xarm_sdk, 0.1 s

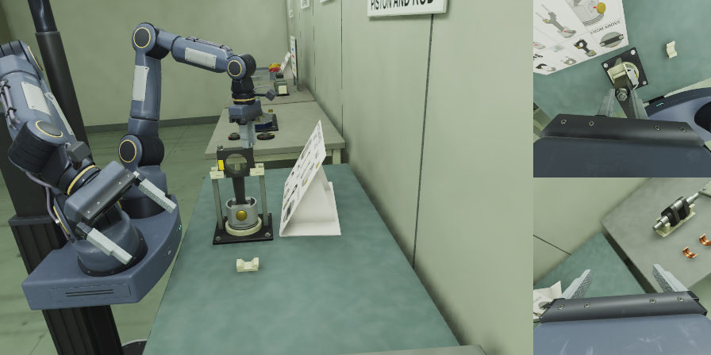R 253 -397 324, 73 -18 -66, -46 -84 -29, 110. L 404 155 298, 0 0 -100, -49 -87 0, 26. Base. Camera 472 -968 631, -2 93 -37, 100 -1 -8
right.set_servo_cartesian([253.4, -397.0, 324.5, -156.4, -44.3, -45.7])
right.set_gripper_position(850)
left.set_servo_cartesian([404.3, 155.1, 298.4, 179.9, 0.1, -29.3])
left.set_gripper_position(201)
base.move(0.0, 0.0, 0.0)

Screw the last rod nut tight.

right.set_servo_cartesian([253.3, -397.1, 324.5, -156.4, -44.3, -45.7])
left.set_servo_cartesian([405.0, 155.0, 298.6, 180.2, 0.2, -2.3])
